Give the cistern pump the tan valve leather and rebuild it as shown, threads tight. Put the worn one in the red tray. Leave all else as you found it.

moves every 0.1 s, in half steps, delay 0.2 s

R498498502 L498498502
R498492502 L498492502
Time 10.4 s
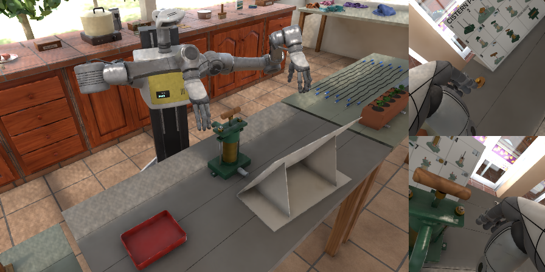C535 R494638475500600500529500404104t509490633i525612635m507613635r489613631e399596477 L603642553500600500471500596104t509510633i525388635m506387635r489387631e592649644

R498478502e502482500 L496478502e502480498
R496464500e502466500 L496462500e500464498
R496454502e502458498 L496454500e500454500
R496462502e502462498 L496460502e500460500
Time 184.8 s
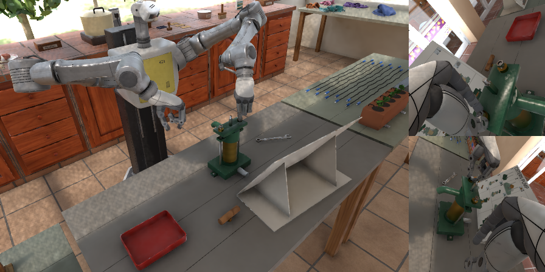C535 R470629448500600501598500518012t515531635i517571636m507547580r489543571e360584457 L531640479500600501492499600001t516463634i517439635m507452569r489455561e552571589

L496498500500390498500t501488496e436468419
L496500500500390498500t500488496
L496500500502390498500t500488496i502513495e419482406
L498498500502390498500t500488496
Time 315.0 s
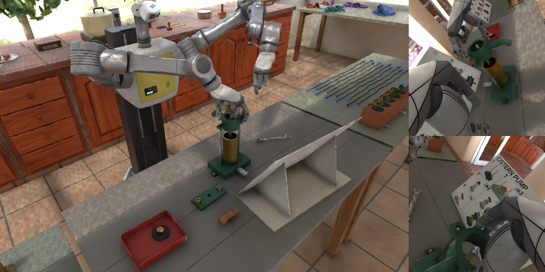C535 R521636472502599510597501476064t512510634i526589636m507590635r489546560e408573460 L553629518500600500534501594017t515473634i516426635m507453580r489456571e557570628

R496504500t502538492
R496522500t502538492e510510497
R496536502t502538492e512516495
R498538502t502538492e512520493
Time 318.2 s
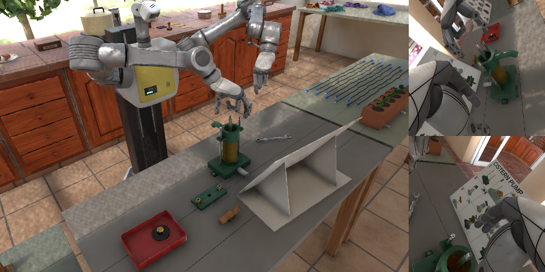C535 R521630472502599510597501476089t510499634i525603636m507604635r489544571e407570461 L553629518500600500534501594017t515473634i516426635m507453580r489456571e557570628

R477510458496518500500t501505500m500495500
R465522436496526500500t501505500i500496500m500495500
R462536425496530500500t501504500i500496500m500496500e475512488
R462556427496528502500i500496500
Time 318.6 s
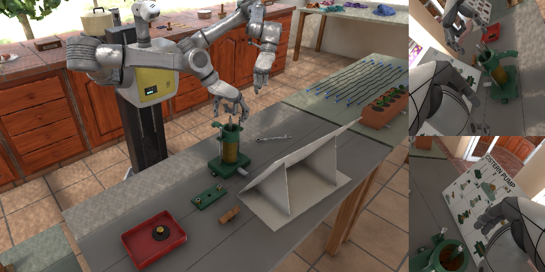C535 R519632466502600508595501467080t511504634i525600636m507599635r489544571e405570461 L553629518500600499534501594017t515473634i516426635m507453580r489456571e557570628

R467572438496524502500t500507500i500498500m500497500
R472584444496524502500t500501500m500499500
R474586446496522502500t500499500i500499500
R472586446496522502500e500546480
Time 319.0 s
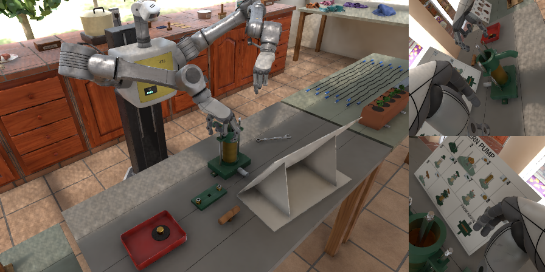C535 R512644452502600506586501450070t512509634i525596636m507595635r489544571e400574458 L553629518500600499534501594017t515473634i516426635m507453580r489456571e557570628

R472584446496522500500e501546482
R472584448496522500500
R472584448496522502500
R474584448496522502500
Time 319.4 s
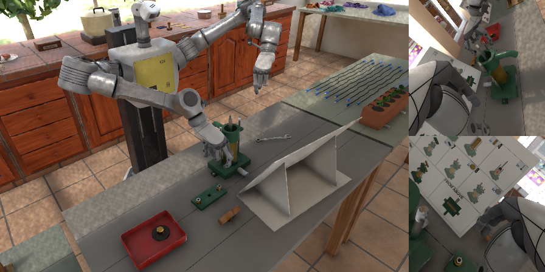C535 R506662440501600503577501436072t511507634i525595636m507595635r489544571e399583454 L553629518500600499534501594017t515473634i516426635m507453580r489456571e557570628

R476582452496520500500
R479568463496516500500e507546489
R484550477498510500500e512528495
R493524488e508518497
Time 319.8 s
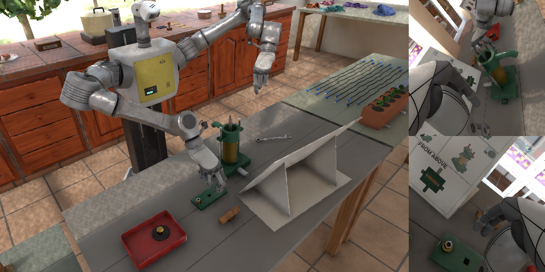C535 R501680429500600501567500426072t511507634i525595636m507595635r489544571e399595450 L553629518500600499534501594017t515473634i516426635m507453580r489456571e557570628

hold
hold
hold
hold
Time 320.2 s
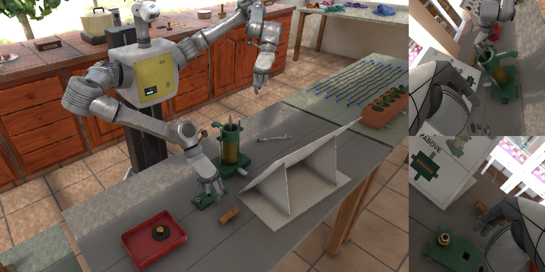C535 R500685427500600500565500424072t511507634i525595636m507595635r489544571e400599449 L553629518500600499534501594017t515473634i516426635m507453580r489456571e557570628

hold
R500498502
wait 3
R496514502
R496528502498498500500
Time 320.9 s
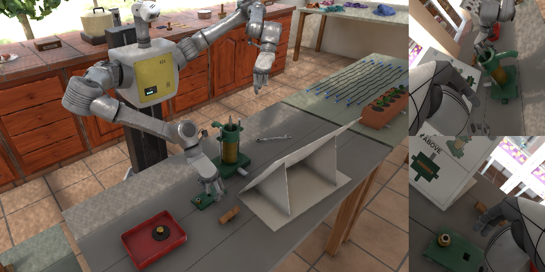C535 R500684427500600500565500424072t511507634i525595636m507595635r489544571e400599449 L553629518500600500534501594017t515473634i516426635m507453580r489456571e557570628

R496534502
R498530502
R498518502
hold
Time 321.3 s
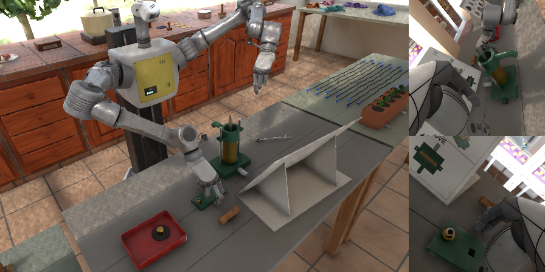C535 R500690427500600500565500424072t511507634i525595636m507595635r489544571e400602449 L553629518500600500534501594017t515473634i516426635m507453580r489456571e557570628

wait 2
Rt500502500i500499500m500498500
R498500500500498500500t501505500i500496500m500495500
R498500502500500500500
Rt501505500i501496500m500495500
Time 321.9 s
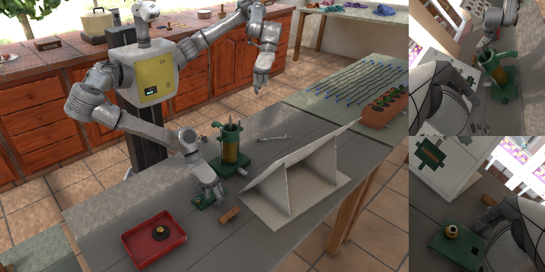C535 R500691427500600499565499424072t512507634i525595636m507595635r489544571e401604448 L553629518500600500534501594017t515473634i516426635m507453580r489456571e557570628

Rt501505500i500496500m500495500
R498498500500498500500t501505500i500495500m500495500
R498500500500500500500i500495500m500495500
R498500500500502500500t500499500i500495500m500495500
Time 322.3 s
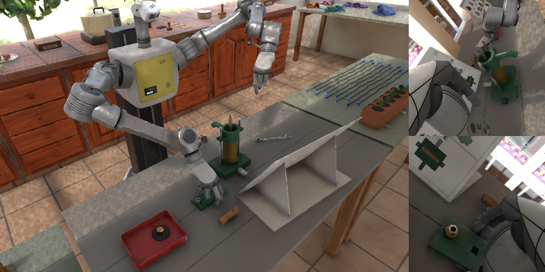C535 R500691427500600499565499424062t512512634i526591636m507590635r489544571e401604448 L553629518500600500534501594017t515473634i516426635m507453580r489456571e557570628

Ri500495500m500495500
R498500502500498500500i500495500m500501500
R498500502i500495500m500501500
R498500502502502500500t500506500i500497500m500497500
